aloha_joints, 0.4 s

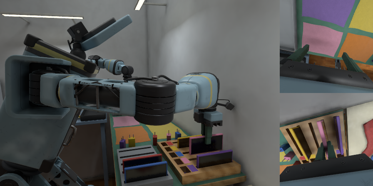R joints 110 37 -83 76 -96 91 -142, 604 -262 904, 0 0 -100, 1 -100 0, 10. L joints 5 115 20 125 107 -74 42, 387 373 983, 0 0 -100, 0 -100 0, 110. Torso joints 407. Base. Camera 242 -774 1176, 20 97 -13, 98 -20 -3
[0.085, 2.010, 0.347, 2.181, 1.875, -1.289, 0.726, 1.00, 1.919, 0.650, -1.455, 1.326, -1.670, 1.590, -2.485, 0.09, 0.407, 0.000, 0.000, 0.000]

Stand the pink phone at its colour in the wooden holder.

[0.085, 2.010, 0.346, 2.181, 1.875, -1.289, 0.726, 1.00, 1.908, 0.649, -1.458, 1.326, -1.677, 1.578, -2.485, 0.06, 0.407, 0.000, 0.000, 0.000]
